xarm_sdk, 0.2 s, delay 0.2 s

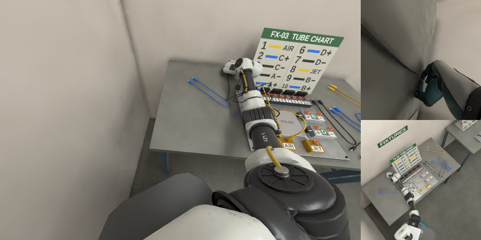R 621 -685 2, 43 -61 -67, 82 58 1, 3, tips 17 33 106, 18 59 108, 6 43 74, -10 41 66, -21 39 59. Base. Head -27 48. Camera 142 -40 487, 46 -30 -84, -45 -89 7
arm.set_servo_cartesian([621.2, -684.7, 2.5, 179.4, 48.1, 124.7])
arm.set_gripper_position(26)
arm.move_thumb(17.3, 33.3, 106.2)
arm.move_index(18.1, 59.1, 108.1)
arm.move_middle(6.3, 43.3, 74.0)
arm.move_ring(-9.8, 40.6, 65.8)
arm.move_little(-21.0, 39.4, 59.4)
base.move(0.0, 0.0, 0.0)
head.move(-26.9, 48.0)

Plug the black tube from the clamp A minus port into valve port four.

arm.set_servo_cartesian([620.0, -686.5, 15.0, 179.8, 47.9, 125.0])
arm.set_gripper_position(0)
arm.move_thumb(18.9, 46.6, 99.8)
arm.move_index(21.1, 46.1, 100.1)
arm.move_middle(6.3, 43.4, 69.3)
arm.move_ring(-9.8, 40.6, 61.2)
arm.move_little(-20.1, 39.4, 56.1)
